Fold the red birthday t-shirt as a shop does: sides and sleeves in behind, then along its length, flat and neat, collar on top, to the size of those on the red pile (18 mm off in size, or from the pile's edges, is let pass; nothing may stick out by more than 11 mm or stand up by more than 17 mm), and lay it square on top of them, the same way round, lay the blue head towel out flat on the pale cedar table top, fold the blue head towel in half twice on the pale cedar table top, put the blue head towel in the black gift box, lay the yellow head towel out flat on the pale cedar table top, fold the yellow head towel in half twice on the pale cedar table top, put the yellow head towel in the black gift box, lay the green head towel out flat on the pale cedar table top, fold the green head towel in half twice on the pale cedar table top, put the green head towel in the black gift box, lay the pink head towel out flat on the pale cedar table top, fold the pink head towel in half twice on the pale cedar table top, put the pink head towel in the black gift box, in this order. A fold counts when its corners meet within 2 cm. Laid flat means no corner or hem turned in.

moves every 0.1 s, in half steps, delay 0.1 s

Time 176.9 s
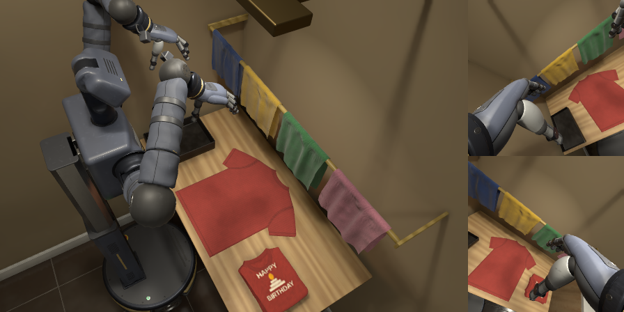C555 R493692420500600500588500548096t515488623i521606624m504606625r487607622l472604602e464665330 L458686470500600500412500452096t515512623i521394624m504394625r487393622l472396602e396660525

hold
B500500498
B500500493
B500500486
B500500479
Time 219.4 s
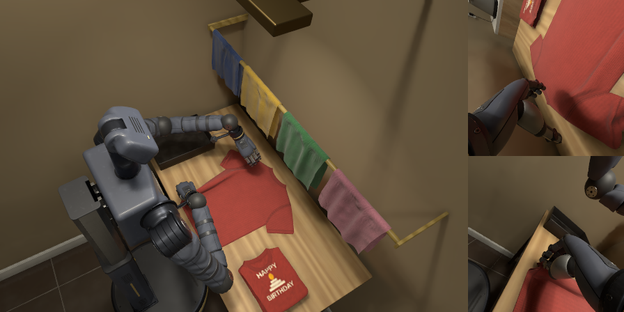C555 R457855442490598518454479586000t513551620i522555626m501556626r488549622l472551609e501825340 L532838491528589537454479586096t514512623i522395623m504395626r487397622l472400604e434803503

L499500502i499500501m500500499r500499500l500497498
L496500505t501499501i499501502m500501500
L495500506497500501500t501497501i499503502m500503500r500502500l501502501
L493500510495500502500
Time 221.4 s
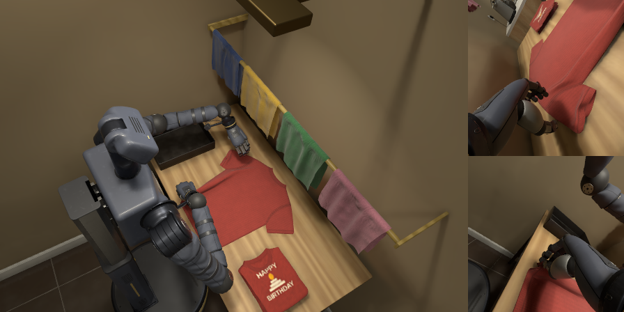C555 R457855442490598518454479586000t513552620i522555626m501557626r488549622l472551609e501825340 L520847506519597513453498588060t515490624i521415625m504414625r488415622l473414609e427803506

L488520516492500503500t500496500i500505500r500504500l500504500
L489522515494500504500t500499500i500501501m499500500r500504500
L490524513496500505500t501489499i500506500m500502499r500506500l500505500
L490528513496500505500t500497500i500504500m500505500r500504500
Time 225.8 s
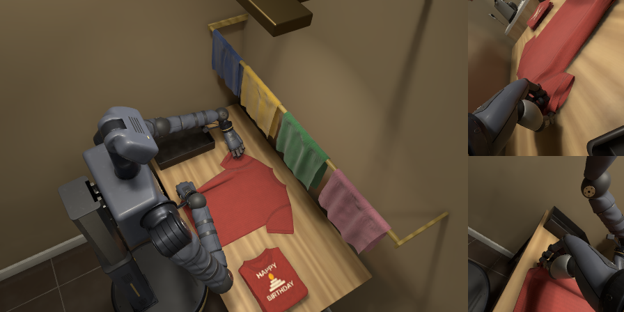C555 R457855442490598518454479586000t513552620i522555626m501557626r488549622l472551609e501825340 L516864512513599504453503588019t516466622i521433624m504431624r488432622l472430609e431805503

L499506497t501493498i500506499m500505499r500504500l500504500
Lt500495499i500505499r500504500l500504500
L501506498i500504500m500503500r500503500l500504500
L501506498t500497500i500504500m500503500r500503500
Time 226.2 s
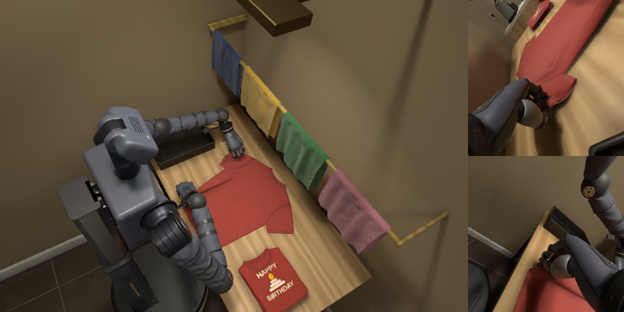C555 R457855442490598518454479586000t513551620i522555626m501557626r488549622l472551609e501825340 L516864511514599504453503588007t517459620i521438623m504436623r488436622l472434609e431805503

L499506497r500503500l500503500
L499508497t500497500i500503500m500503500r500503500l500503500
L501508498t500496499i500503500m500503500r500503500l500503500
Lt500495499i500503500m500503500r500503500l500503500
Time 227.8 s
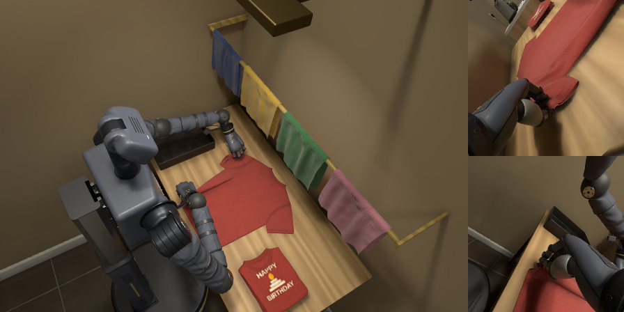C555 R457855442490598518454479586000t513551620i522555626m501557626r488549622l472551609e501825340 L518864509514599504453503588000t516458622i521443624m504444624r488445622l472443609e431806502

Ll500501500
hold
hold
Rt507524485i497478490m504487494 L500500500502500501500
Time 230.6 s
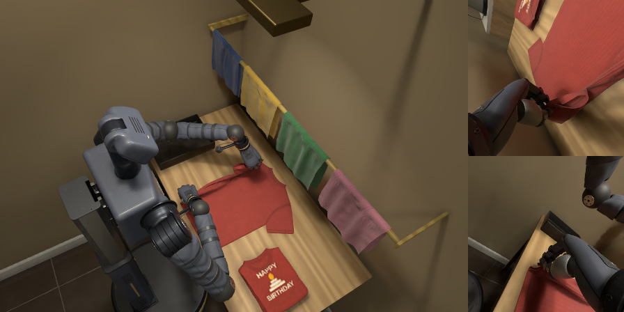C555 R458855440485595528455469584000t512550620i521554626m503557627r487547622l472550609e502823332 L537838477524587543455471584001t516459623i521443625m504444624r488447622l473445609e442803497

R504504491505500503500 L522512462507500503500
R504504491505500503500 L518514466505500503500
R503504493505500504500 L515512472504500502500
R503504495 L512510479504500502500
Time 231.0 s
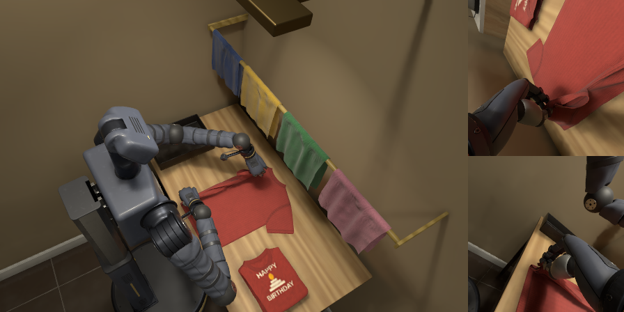C555 R459856438483593532456463582000t512550620i521554626m503557627r487547622l472550609e503821328 L542841469522585547455466583001t516459623i521443625m504444624r488447622l473445609e449803491

R504504497502500501500 L509508486
L505506494
R500500500 L501502498
hold
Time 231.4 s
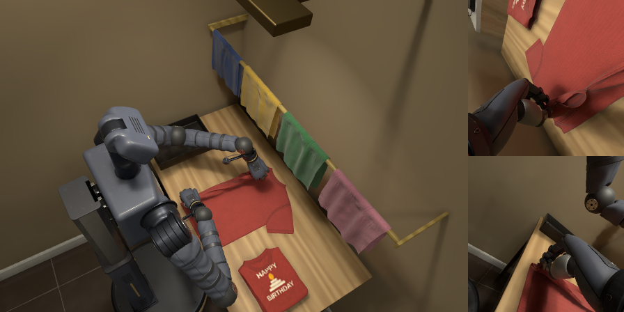C555 R460857437482593533456463582000t512550620i521554626m503557627r487547622l472550609e504820327 L543842468522585548456465582001t516459623i521443625m504444624r488447622l473445609e451803489

hold
hold
hold
hold
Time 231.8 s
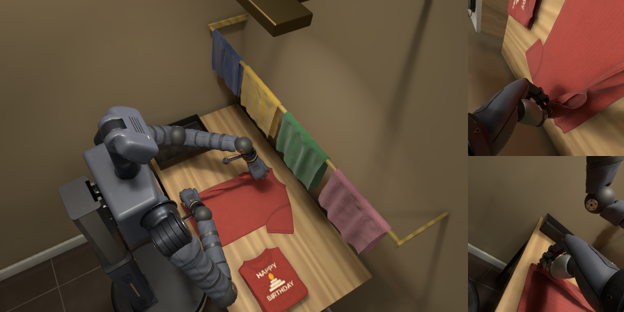C555 R460857437482593533456463582000t512550620i521554626m503557627r487547622l472550609e504820327 L543842468522585548456465582001t516459623i521443625m504444624r488447622l473445609e451803489

R501500498 L502502496502500501500
R500500496502500501500 L505504494
R501502494 L508508488504500502500
R503502493504500502500 L509512485504500502500
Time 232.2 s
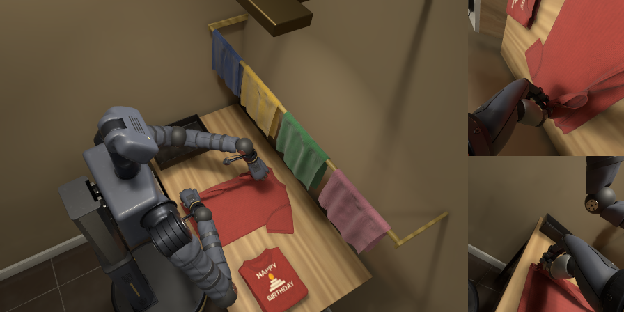C555 R460857437482592534456462581000t512550620i521554626m503557627r487547622l472550609e504820326 L544843466521584549456463582001t516459623i521443625m504444624r488447622l473445609e452803488

R504502491504500502500 L513514482504500502500
R504502491505500503500 L514518480505500503500
R502504490505500503500 L512520479505500503500
R504506491503500504500 L511520481505500503500
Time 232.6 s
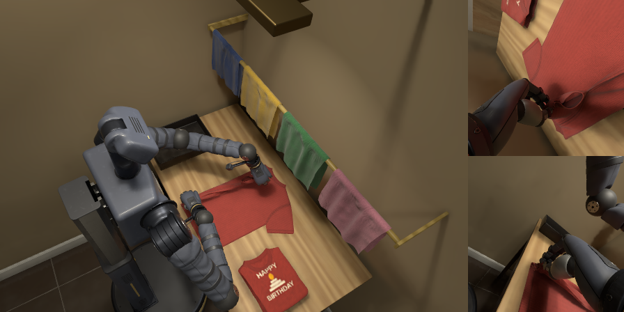C555 R460857435481591537457459580000t512550620i521554626m503557627r487547622l472550609e505818324 L546846463520583552456460581001t516459623i521443625m504444624r488447622l473445609e455803484

R502504490503500504500 L510522483505500503500
R504504491505500503500 L511522485505502503500
R502506492505500503500 L510524487505500503500
R501506494505500503500 L509524485505500503500
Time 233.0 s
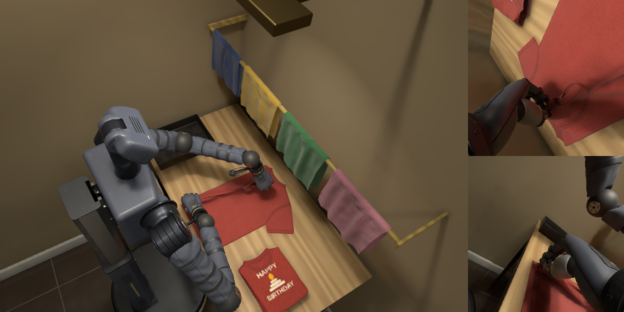C555 R461858433479589540458455579000t512550621i521554626m503557627r487547622l472550609e507816322 L549850460518582555458456579001t516459623i521443625m504444624r488447622l473445609e458803480

R503508493505500503500 L507526485505500503500
R503508493505500503500 L507526485505500503500e514492484
R501508494 L507526490505500503500e515486492
R500506496504500502500 L505520494e511490494
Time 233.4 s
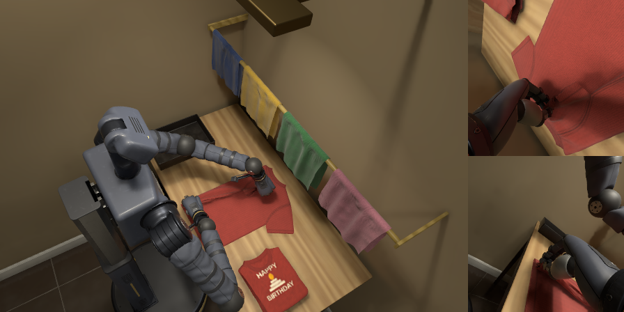C555 R461860432477587543459452577000t512550621i521554626m503557627r487547622l472550609e509814320 L550856457516579559459452577001t516459623i521443625m504444624r488447622l473445609e461802475

R502506496 L503516495502500501500e509492495
L502512496502500501500e508492497
R501502498
hold
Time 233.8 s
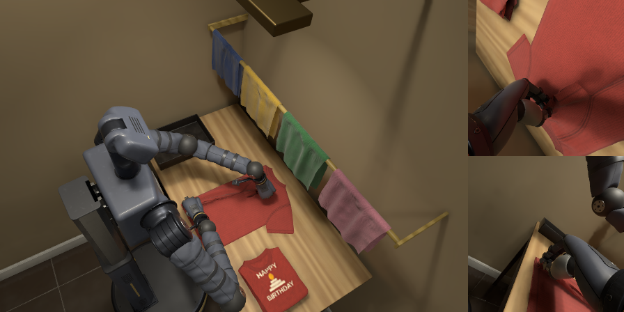C555 R462861431477587544459450577000t512550621i521554626m503557627r487547622l472550609e511813320 L551859456515578560459450576001t516459623i521443625m504444624r488447622l473445609e463800474

hold
hold
R497502501 L500502500
R498504499 L501506498497500501500e505492503
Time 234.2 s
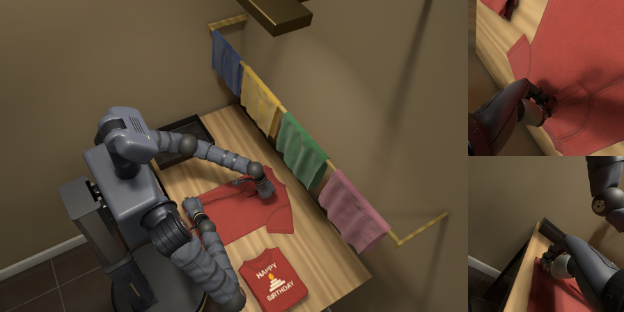C555 R462861431477587544459450577000t512550621i521554626m503557627r487547622l472550609e511813320 L551859456516579560459450576001t516459623i521443625m504444624r488447622l473445609e463800474

R500506500497500501500 L501508498494498504500e507488503
R501508498496500500500 L503508499492496503500e506490501
R500504500495498497500t504503499i499492496m501493496r500502500l500502500 L502506496490498502500e504492502
R501502498493498497500t504493502i500498498m501497497r500507500l500506500 L501502498491498500500
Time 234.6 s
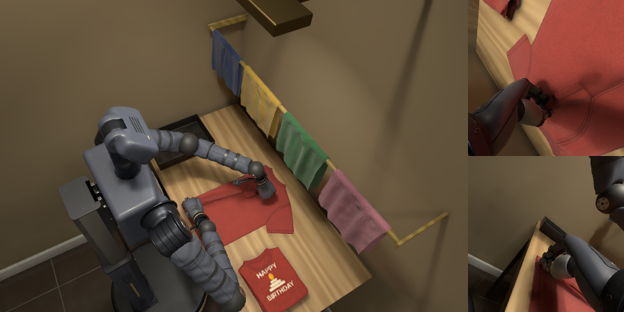C555 R462862431477588542459452577000t512550621i521554626m503557627r487547622l472550609e511813321 L551861455513581557459453578001t516459623i521443625m504444624r488447622l473445609e465798474

R501500498491500496500t503486504i500504500m501502498r501506499l500509500 L503500499489498499500t500499500i500501500m501500500r500499500l499498500e499494511
R499500497491500496500t503485504i500503500m501500498r500508500 L502500496489498499500t500505501i500498500m500496500r500494500l499494500
R501498498492500494500t504483503i499507500m501505499r500509500l500508500 L504498497489498499500t499508502i500496501m500495501r500492500l499491500e499492511
R502498496492500494500t501492501i500504500 L502498496490498498500t499509502i500495501m500495501r500492500l500493500
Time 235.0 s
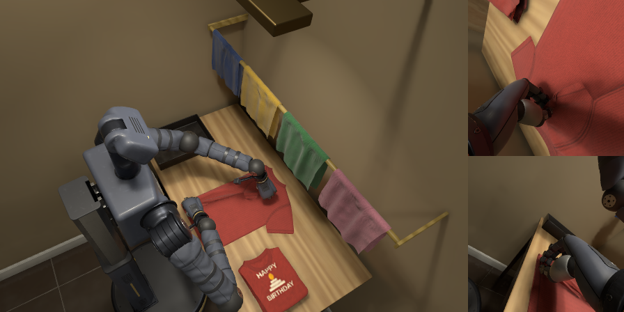C555 R462862430480591536457459580009t515534624i521559626m504559625r488557621l472559609e508815320 L552861454513586550457460581007t515463624i521441625m504441625r488442622l472440609e465796476

R502498496491500496500t500494500i500506500m500506500r500508500l500508500 L503498499490498498500t500508501i500494501m500495501r500493500l501493500
R503500495491500496500l501505500 L502500496489500499500t500504500i500497500m500497500r500496500l501496500
R503500495493500497500t500495500i500505500m499504500r500505500l501505500 L502500496489500499500t500504500i500496500m500496500r500495500l500495500
R502498496493500497500m500503500r500503500l500503500 L502500496492498498500t500502500i500498500m500498500r500498500l500498500
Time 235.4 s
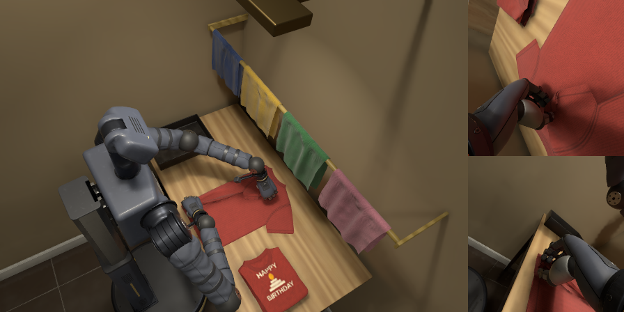C555 R463862429483594530455465583021t515529624i521565626m504565625r488565621l473567609e507816320 L552861454513589543456466583019t515470625i521436626m504436625r488435622l473433609e464797477

R502498496t500496500r500503500l500503500 Lt500503500i500497500m500497500r500497500l500497500
R501500498496500498500t500497500 L501500498496500498500
Rt500499500
R500500500
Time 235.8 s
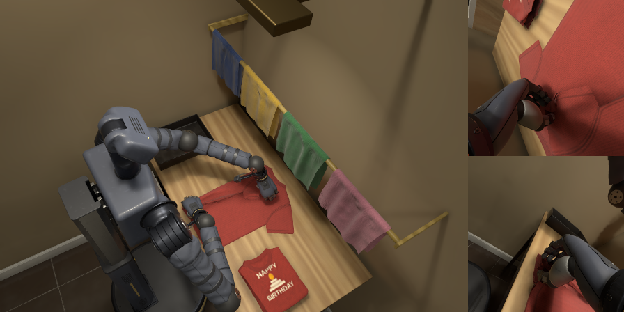C555 R463862429484595527455469584026t515526624i521567626m504567625r488568621l473570609e506816321 L553861453514590541455469584025t515473625i521433626m504433625r488432622l473430609e464797478

hold
hold
R500498500499500497500 L500498500497500501500
R500498500495500496500 L500498500494500499500
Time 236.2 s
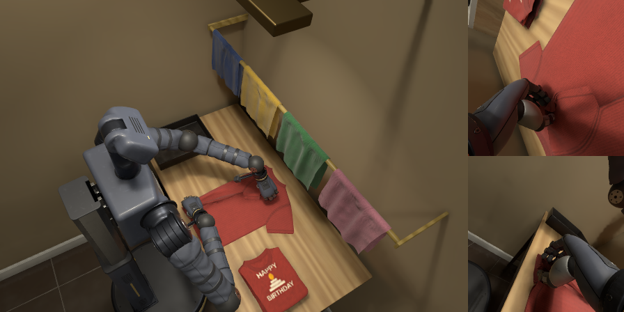C555 R463862429485595527455469584026t515526624i521567626m504567625r488568621l473570609e506816321 L553861453514591540456470584025t515473625i521433626m504433625r488432622l473430609e464797478

R497496501489500495500 L500498500488500497500
R499496502485500493500 L500498500486498496500
R499494502485502491500 L500496500483498494500
R502494501483502490500 L504496497479498493500
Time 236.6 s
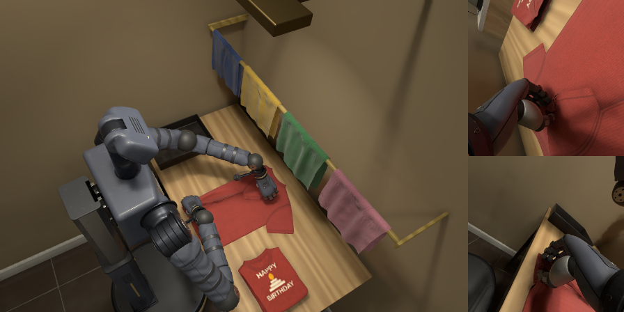C555 R463861428489597519454478586026t515526624i521567626m504567625r488568621l473570609e506818323 L553861453516593533454477586025t515473625i521433626m504433625r488432622l473430609e462798479

R501496498481500489500t500501500 L503498495479500493500
R503498495481500489500 L503500493481500493500
R508500484486500491500 L510500483485500493500
R514498475489500495500 L514500469491500496500
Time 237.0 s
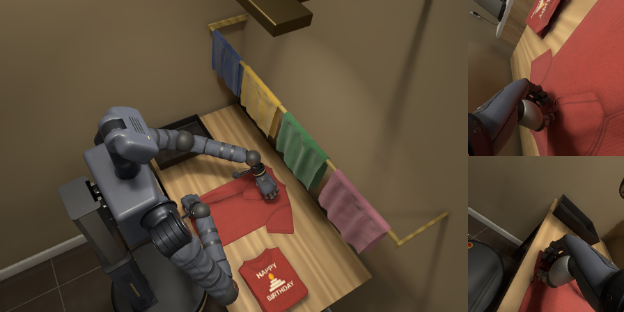C555 R464861427497600507453493588025t515526624i521567626m504567625r488568621l473570609e505820329 L554861451521596519453493588025t515473625i521433626m504433625r488432622l473430609e459801480

R519500465491500496500 L519498460493500497500e514494480
R520498461493500497500t500499500i500501500m500501500 L517498459493498497500t500501500i500499500m500499500e516490485
R518494466 L512494470495496496500
R515486478498502499500i500501500r500501500l500501500 L503488479496494494500m500499500r500499500l500499500
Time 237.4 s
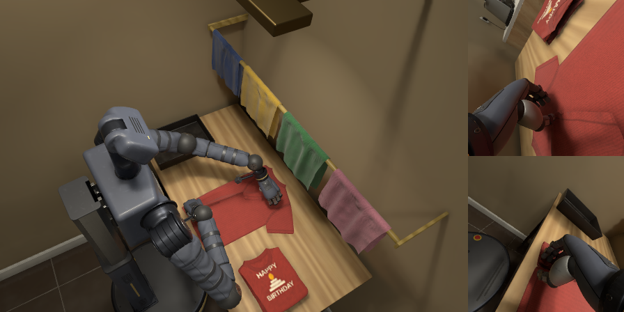C555 R469860419500600501453499588026t515526624i521567626m504568625r488568621l473570609e508816323 L558860442524596514452499588026t515474625i521432626m504432625r488432622l473430609e462800476

R514474484t500499500 L494478484498494495500
R515464487498504499500t500499500i500501500m500501500r500501500l500502500 L491470487500494496500t500501500i500499500m500499500r500498500l500498500
R519462487l500501500 L490466489499492497500l500499500
R522464486500504500500t500499500i500501500m500501500r500501500l500501500 L487466490499492497500t500501500m500499500l500499500
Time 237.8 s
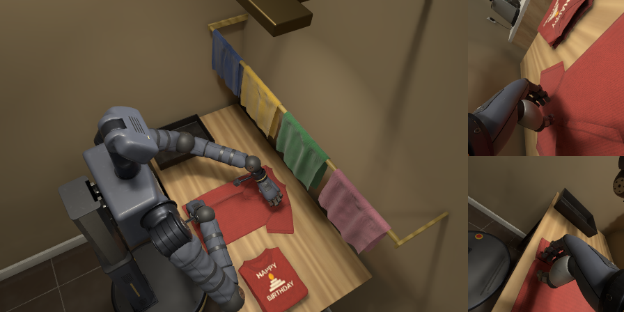C555 R472854416500600500455500589028t515525624i521568626m504569625r488569622l473571609e511813320 L556854439526595514447502585028t515475625i521431626m504431625r488430622l472429609e459801479

R521468483500506500500 L486470491499494497500
R521472483500506500500m500501500 L485474493498496499500t500501500i500499500
R523476484500506500500 L485476493
R525476483500508500500t500499500i500501500l500501500 L487478494499498502500m500499500l500499500
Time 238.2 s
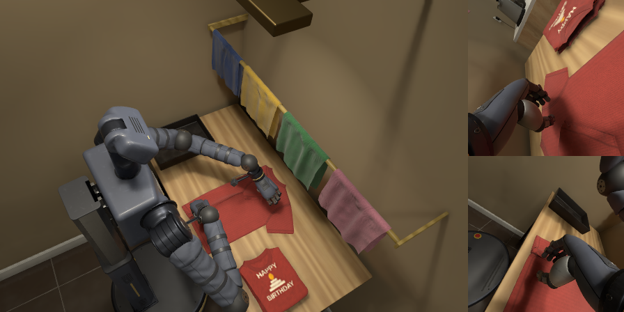C555 R476848413500600500458500591029t515525624i521569626m504569625r488570622l473572609e513809317 L554849438527595514445503583029t515475624i521431626m504431625r488430622l472428609e457802482

R524478482500508500500 L485478493498498504500
R526478481500508500500r500501500 L485476495499496502500t500501500r500499500
R526478481500508500500 L482476496497496501500
R528478482500508500500t500499500m500501500l500501500 L482478496i500499500
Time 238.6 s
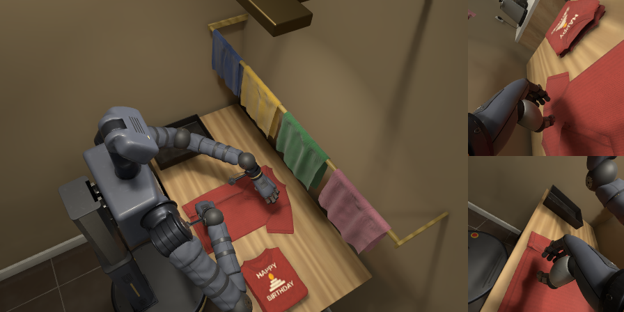C555 R483842408500600501465500594031t515524624i521570626m504570625r488571622l472572609e515802310 L550844436525596514442503582031t514476624i521430626m504430625r488429622l472428609e455801485

R529480480500506500500 L482480496499498502500
R532482479500506500500i500501500 L481482498499498502500t501501500m500499500l500499500
R532484479500508500500 L479482497497498501500
R532484479500508500500m500501500r500501500 L478482496497496501500r500499500
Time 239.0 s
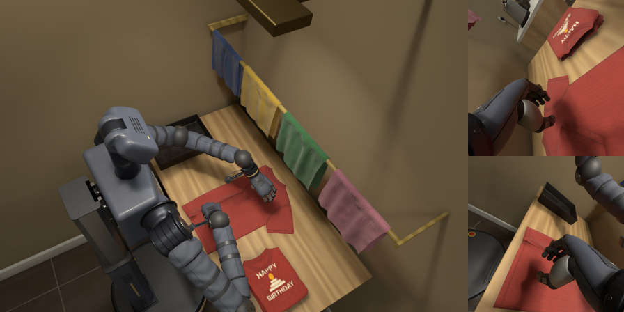C555 R489838404500600501470499595032t515523624i521571626m504571625r488571622l472573609e517794304 L546840435524596513441504581032t515477624i521429626m504429625r488429622l472427609e453802488

R534486478498508499500 L476482500499496502500t500501500
R534486478498508499500 L477482502499498502500
R531490481500506500500 L479486501499498502500
R527492484500504500500t500499500i500501500l500501500 L482488500i500499500l500499500
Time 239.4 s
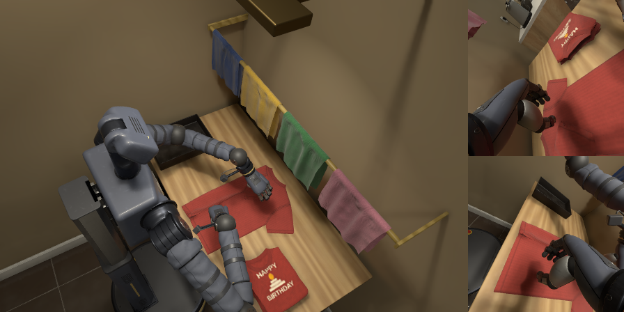C555 R495836400501600500475500597033t515523624i521571626m504571625r488572622l472573609e517787300 L542836435523596513440504580033t515478624i521429626m504429625r488428622l472427609e451802490

R521496488500504500500 L486492502
R515496492500504500500 L490494502499500502500e495494511
R507498494 L493498501
L497498501
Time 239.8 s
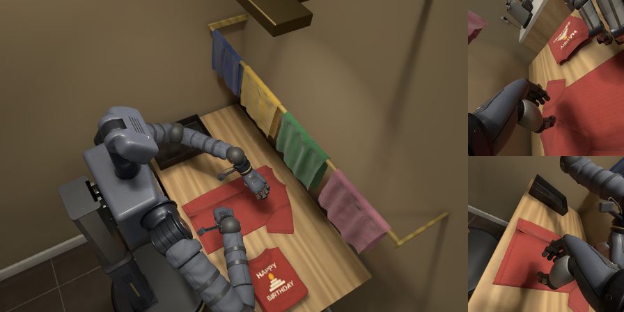C555 R500835398500600500477500597034t514522624i521572626m504571625r488572622l472574609e517781296 L539835436522597512439504579034t515478624i521428626m504429625r488428622l472426609e450801492

R500500500
hold
R500500500 Lt500501500m500499500r500499500
R507500494 L490500502
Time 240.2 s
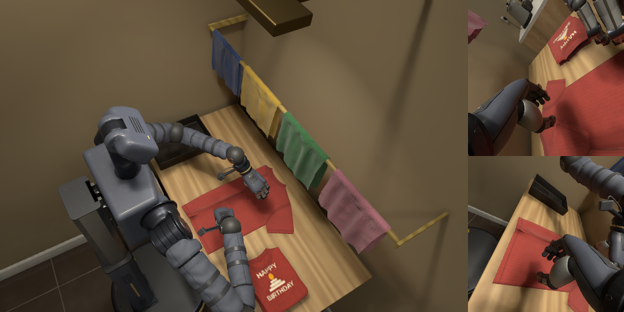C555 R500835398500600500477500597034t514522624i521572626m504571625r488572622l472574609e517781296 L539835436522597512439504579034t515478624i521428626m504429625r488428622l472426609e450801492

R516500490r500501500 L479502508499500502500t500502500i500498500m500498500r500498500l500498500
R527500484501498498500 L465504513
R539500478502496496500t501499500m500501500l500501500 L455504516498502504500t500503500i500497500m500497500r500497500l500497500
R549500474502496496500 L442504519497504505500
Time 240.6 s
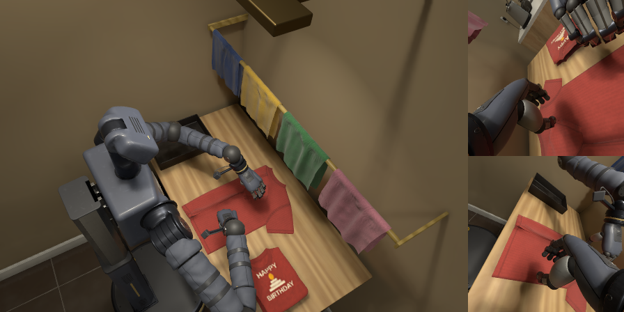C555 R505835394502600501476500597034t515522624i521572626m504572625r488573622l472574609e516775293 L532835438521597511439504579038t515480624i521426626m504427625r488426622l472424609e444802496

R557500473501496498500t500499500i500501500 L435506521497504505500t500503500i500497500m500497500r500497500l500497500
R560502475501496498500t500499500 L432508519497504505500
R561502478502496496500m500501500r500501500l500501500 L433510515497504505500t500503500i500497500m500497500r500497500l500497500
R559502483502496496500 L437510512497504505500
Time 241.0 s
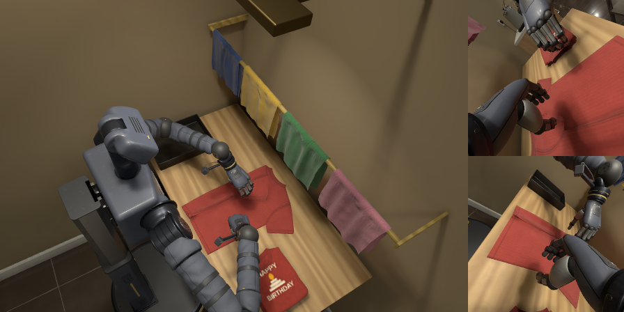C555 R518835389503600502473499596036t515521624i521573626m504573625r488573622l472575609e515768289 L518837442518598509442503581044t515483624i521423626m504423626r488423622l472421609e433804503

R556504489501494498500t500499500i500501500 L439510507497504507500t500503500i500497500m500497500r500497500l500497500
R555504495501494498500 L442510502498504508500t500503500
R554504503502496496500 L444512496499504506500t500503500i500497500m500497500r500497500l500497500
R550504510502496496500 L447512491497506505500t500503500
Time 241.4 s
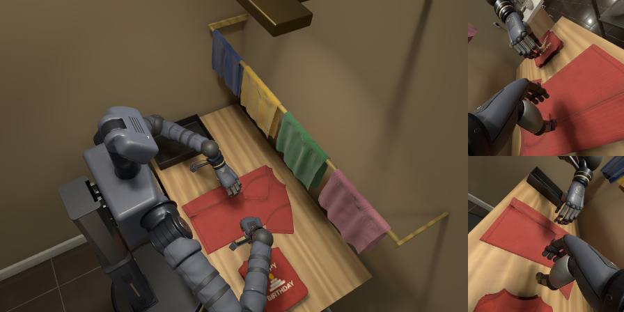C555 R529836388505600503470498595038t515521624i521573626m504573625r487574622l472576609e516768290 L506839442514599507444502583050t515486624i521421626m504421626r488420622l472418609e426804506

R551506519502494496500 L448512484497504505500t500503500i500497500m500497500r500497500l501497500
R553508523500492496500 L447512482497504507500
R556510526500492496500 L446514479497504507500t500503500i500497500m500497500r500497500l500497500
R560514528502494496500 L446516479497504505500l500498500
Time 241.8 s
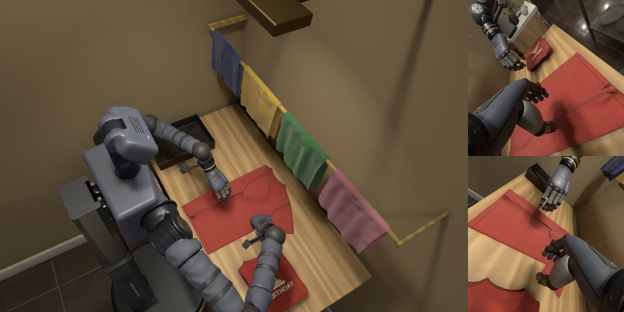C555 R542838393507600504464499593038t515520624i521574626m504573625r487574622l472576609e520777297 L493842438510599505447501585057t515489624i521417626m504417626r487417622l473414609e418806507

R562516529502494496500 L447516477497504505500t500503500i500497500m500497500r500497500l500497500
R562518529502492496500 L447516477497504505500
R562520529502492496500 L448518478497504505500t501503500i500497500m500497500r500497500l500498500
R561524531502494496500 L450520479497504505500
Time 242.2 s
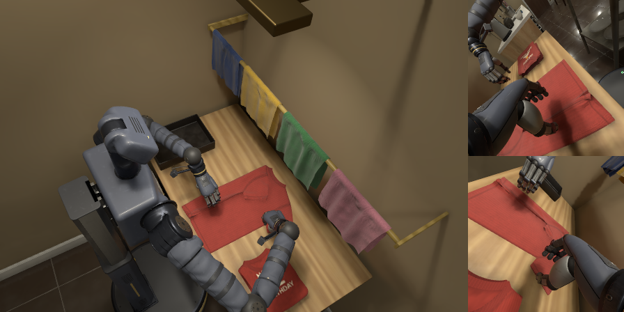C555 R553841398509599506460498592038t515520624i521574626m504573625r487574622l472576609e523784305 L483845434507600503449501586062t514491624i521415626m504415626r487414622l472411609e413807507

R559526530502494496500 L452522480497504507500t500504500i500497500m500497500r500497500l500498499
R554528527502492496500 L456524480497504507500
R550530525502492496500 L460524481497504505500i500498500m501498500r500498500l500498499
R544534523501494498500 L466528484498502504500t500501500
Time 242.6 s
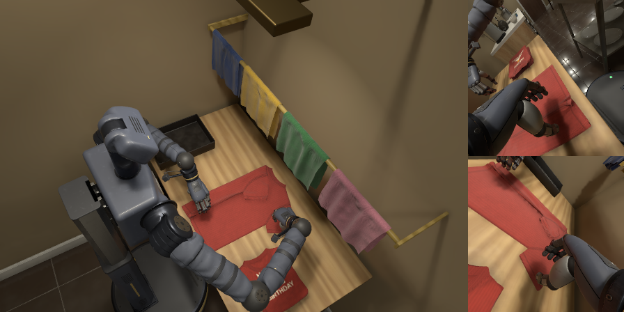C555 R567848405510599508454497589038t515520624i521574626m504573625r487574622l472576609e528792320 L472850429502600500452500587069t515495625i522411626m504411626r487411622l473412610e406809506

R537538520501496498500 L472532485498502504500m500499500
R528540515 L477534487
R520540514 L482534492
R515532511 L487528494
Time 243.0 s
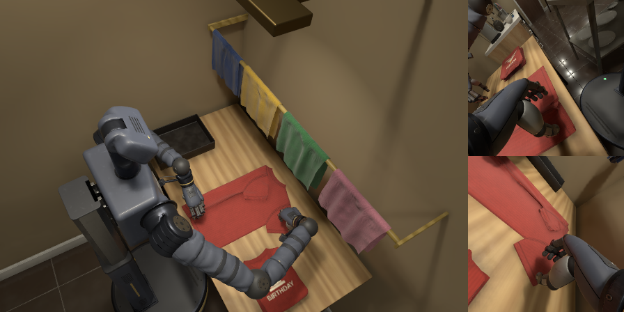C555 R574856409510599509453497588038t515520624i521574626m504573625r487574622l472576609e530796329 L467858426500600500452500588070t515496625i522411626m504411625r487410622l473412610e401811504

R508524506 L493520497
R504512502 L496510498
hold
hold
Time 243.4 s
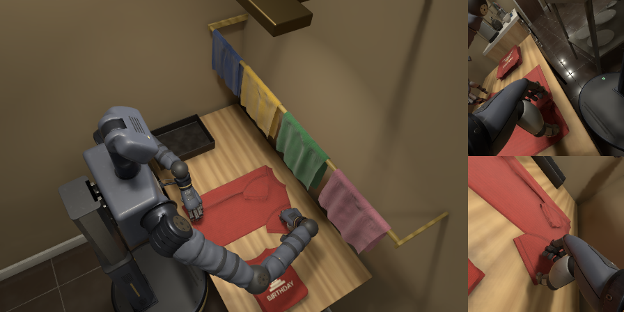C555 R575859410511599509453497588038t515520624i521574626m504573625r487574622l472576609e530797332 L466860426500600500452500588070t515496625i522411626m504411625r487410622l473412610e400812504

R500500500 L500502500
L500504500
L500506500
L501506498
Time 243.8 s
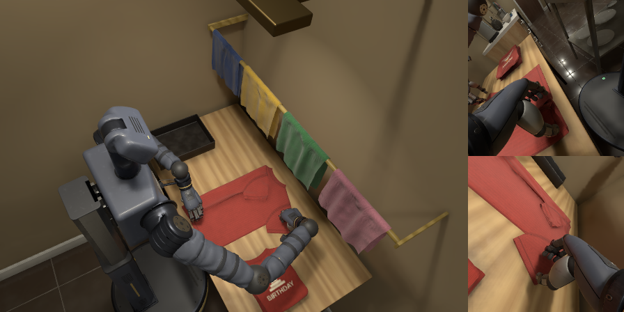C555 R575859410511599509453497588038t515520624i521574626m504573625r487574622l472576609e530797332 L466861426500600500452500588070t515496625i522411626m504411625r487410622l473412610e400812503

L501508498
L500508500
L500508500
hold
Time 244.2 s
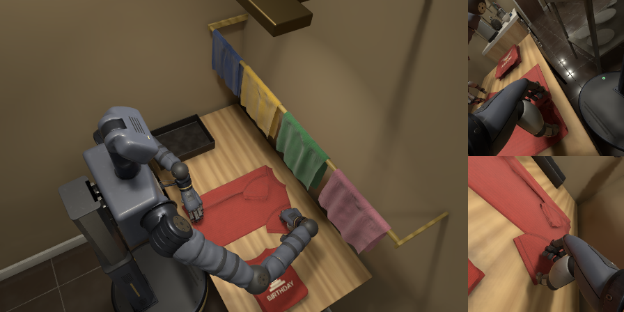C555 R575859410511599509453497588038t515520624i521574626m504573625r487574622l472576609e530797332 L466863425500600500452500588070t515496625i522411626m504411625r487410622l473412610e400812503

L498502499
hold
hold
hold
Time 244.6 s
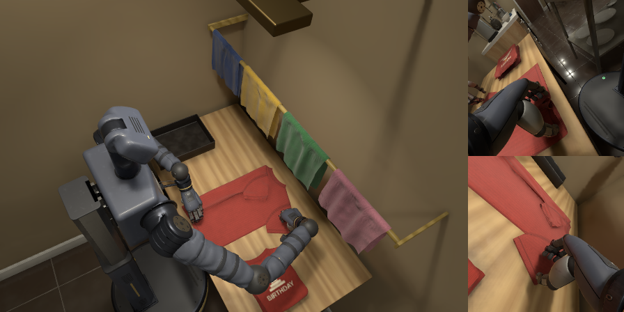C555 R575859410511599509453497588038t515520624i521574626m504573625r487574622l472576609e530797332 L466863425500600500452500588070t515496625i522411626m504411625r487410622l473412610e400812503

hold
L500502500
hold
L500502500
